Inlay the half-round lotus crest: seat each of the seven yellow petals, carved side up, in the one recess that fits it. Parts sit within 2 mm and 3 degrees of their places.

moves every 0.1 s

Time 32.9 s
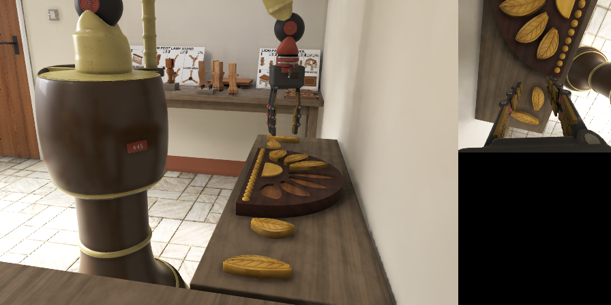C518 R540565512501600500401501489055e481408516

R489506542501503500500
R492510532501503500500
R495512522
R496511512501501500500
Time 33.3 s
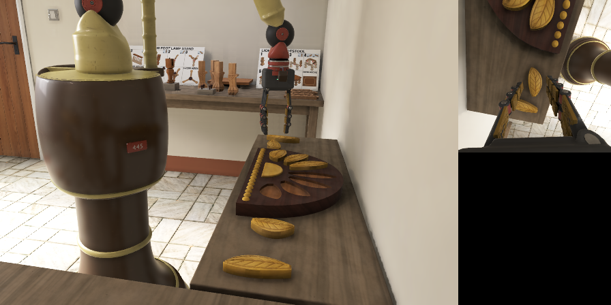C518 R537570526500600500400500492055e482410524

R498508505
R499504502
hold
hold
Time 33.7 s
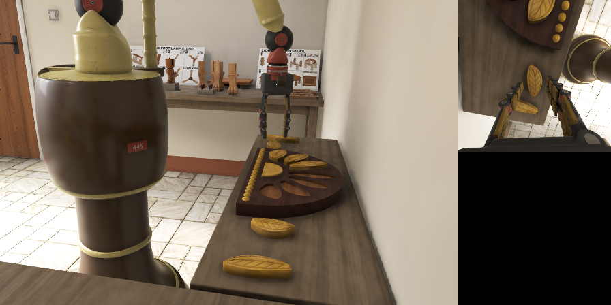C518 R537573528500600500400500493055e483412525

R498498500
hold
hold
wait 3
R500505499
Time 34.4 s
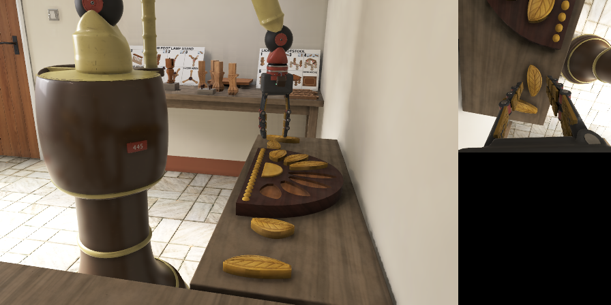C518 R536573528500600501400501493055e483412525

R500511498499500500500
R499515499
R500514500500499500460
R499510500500499500460
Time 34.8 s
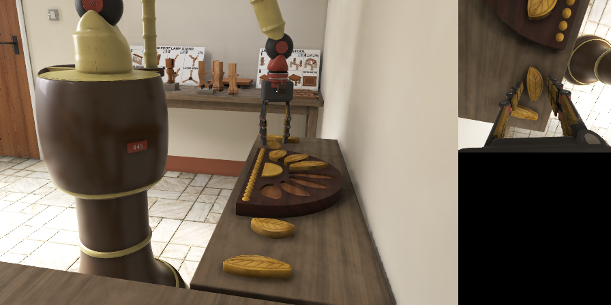C518 R537579527500600500400500492055e487417525

R498505499500500500460
hold
R499499500500500500460
R499498501500500500460
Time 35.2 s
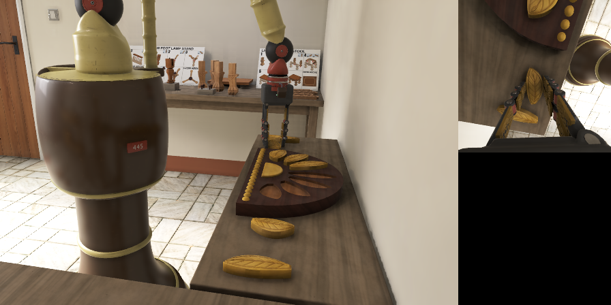C518 R537580527500600500400500492041e488418525

R499498501500500499490
R499499500500500499490
R499499500500500500490
hold
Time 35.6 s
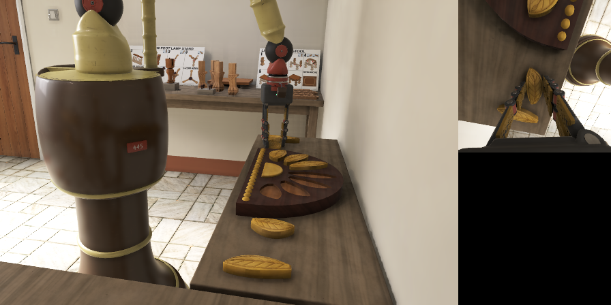C518 R537580527500600500400500492040e488418525

hold
hold
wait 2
R498492500
R498485499
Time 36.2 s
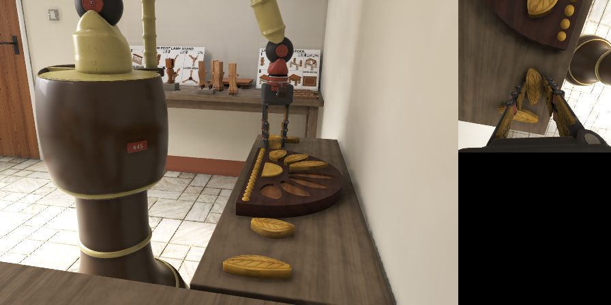C518 R537580527500600500400500492039e487417525

R499472495
R498463488500498500500
R499463474500496500500
R498471461500495500500
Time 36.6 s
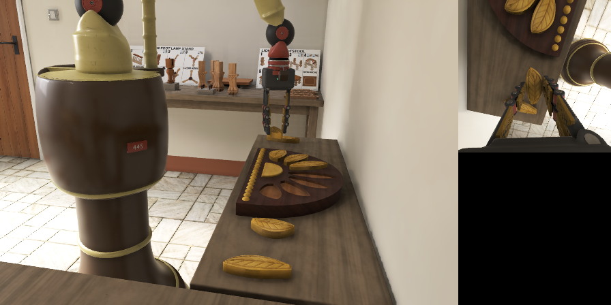C518 R537568524501600500400501490039e480408521

R498483451500494501500
R499492447499494501500
R498497446499494500500
R498498447499494500500
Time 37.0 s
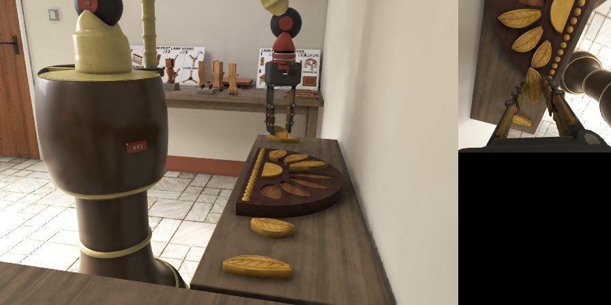C518 R537563500500600501402500481039e477406509

R497498447499494500500
R497499446498494500500
R498499446498494500500
R498499446499494500500
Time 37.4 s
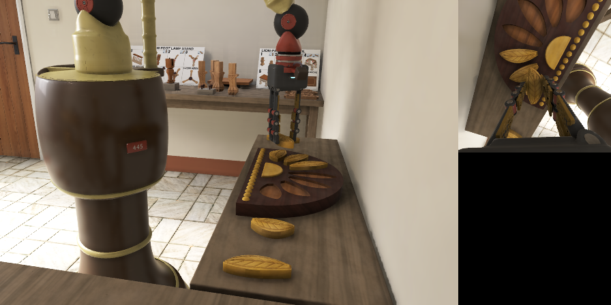C518 R536562477500600500404500472039e477408497

R498498446499494500500
R498498446499494499500
R498499446499494500500
R497499447499494500500
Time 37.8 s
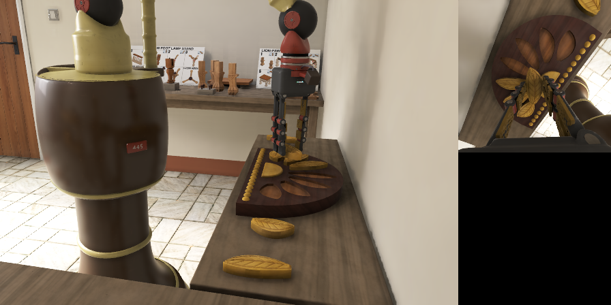C518 R536562454500600501407500463039e476412485

R498502450499494500500
R498505455499494500500
R498510466499495500500
R499512476499497499500
